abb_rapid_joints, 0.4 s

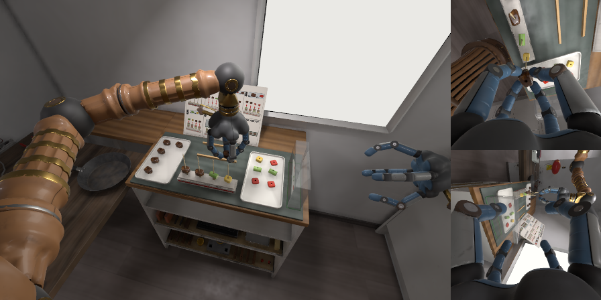R joints 87 50 -67 99 122 -95 -22, 561 -392 260, 12 94 -33, 73 14 67, 112, tips 0 -66 179, 66 0 179, 0 66 178, -66 0 178. L joints 32 85 -83 107 87 -98 -86, 636 62 224, 0 0 -100, 94 34 0, 27, tips 0 23 179, 26 0 179, 0 -23 179, -26 0 179. Torso joints 351. Base. Head 7 45. Camera 118 7 758, 70 9 -71, 12 -99 0
T_ROB_R: MoveAbsJ [86.9,50.5,-67.3,99.4,122.0,-94.8,-22.1], vmax, fine, tool0;
T_ROB_R: g_MoveTo 111.8;
T_ROB_R: Set_thumb [0.0,-65.5,178.6];
T_ROB_R: Set_index [65.8,0.0,178.7];
T_ROB_R: Set_middle [0.0,65.8,178.4];
T_ROB_R: Set_ring [-65.8,0.0,178.4];
T_ROB_L: MoveAbsJ [32.4,84.8,-83.1,107.0,86.9,-98.1,-86.2], vmax, fine, tool0;
T_ROB_L: g_MoveTo 26.7;
T_ROB_L: Set_thumb [0.0,23.0,178.7];
T_ROB_L: Set_index [25.7,0.2,179.5];
T_ROB_L: Set_middle [0.3,-23.3,179.2];
T_ROB_L: Set_ring [-26.3,-0.2,179.3];
Set_torso [350.9];
Set_base [0.0,0.0,0.0];
Set_head [7.0,44.6];

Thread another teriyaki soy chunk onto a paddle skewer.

T_ROB_R: g_MoveTo 112.2;
T_ROB_R: Set_thumb [0.0,-65.2,178.6];
T_ROB_R: Set_index [66.1,0.0,178.4];
T_ROB_R: Set_middle [0.0,66.1,178.4];
T_ROB_R: Set_ring [-66.1,0.0,178.4];
T_ROB_L: MoveAbsJ [32.7,84.0,-83.7,107.2,86.0,-97.6,-86.3], vmax, fine, tool0;
T_ROB_L: g_MoveTo 12.1;
T_ROB_L: Set_thumb [0.0,14.7,174.5];
T_ROB_L: Set_index [12.7,0.9,174.0];
T_ROB_L: Set_middle [-1.6,-10.3,172.2];
T_ROB_L: Set_ring [-12.9,-0.9,173.1];
